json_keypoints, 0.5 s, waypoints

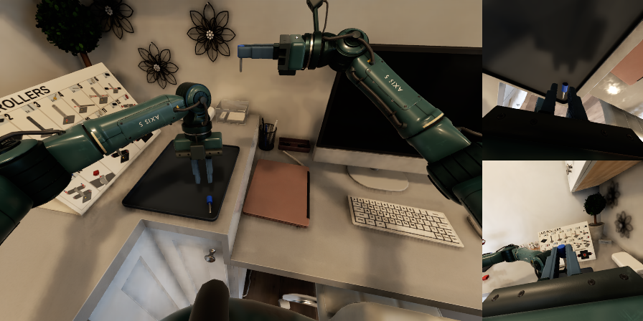R 588 -75 350, 27 96 -3, 96 -27 -1, 14. L 498 44 67, -22 0 -98, -4 -100 0, 21. Base. Head -7 40. Camera 114 -10 443, 76 -9 -64, -12 -99 0
{"right": {"points": [555.4, -190.6, 353.7, 572.0, -70.6, 350.4, 604.3, -79.8, 350.2]}, "left": {"points": [523.4, 43.7, 184.4, 496.9, 23.7, 67.3, 498.4, 64.6, 67.2]}, "base": [0.0, 0.0, 0.000], "head": [-0.120, 0.699]}

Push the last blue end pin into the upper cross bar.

{"right": {"points": [555.4, -190.6, 353.8, 578.5, -72.4, 350.4, 597.8, -77.9, 350.3]}, "left": {"points": [513.6, 37.5, 182.7, 481.7, 15.8, 67.3, 479.6, 56.7, 67.4]}}
